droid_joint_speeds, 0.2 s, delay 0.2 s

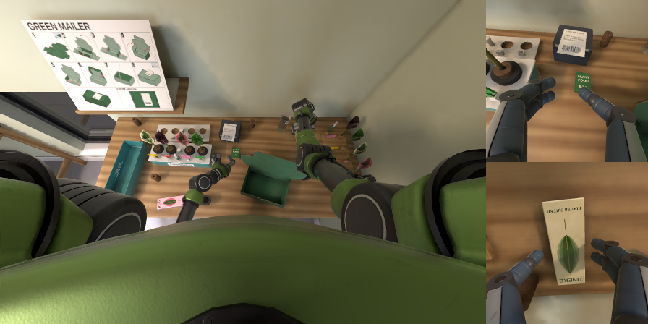R joints 7 32 44 -41 -74 -88, 632 -364 31, -1 0 -100, -3 100 0, 72, tips 0 -45 146, 12 44 147, -12 44 147. L joints -16 -32 116 49 -39 56, 419 100 121, 79 -2 -62, -4 -100 -2, 34, tips 0 26 145, 12 -25 147, -12 -25 146. Torso joints 710. Base. Head 0 69. Camera 90 -1 910, 36 0 -93, 0 -100 0

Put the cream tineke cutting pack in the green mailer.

[0.00, 0.01, -0.03, -0.01, 0.02, 0.02, 0.42, 0.000, 0.000, 0.000, 0.000, 0.000, 0.000, 0.000, 0.000, 0.000, 0.00, 0.00, 0.00, 0.00, 0.00, 0.00, 0.73, 0.000, 0.000, 0.000, 0.000, 0.000, 0.000, 0.000, 0.000, 0.000, 0.000, 0.000, 0.000, 0.00, 0.00, 0.00]
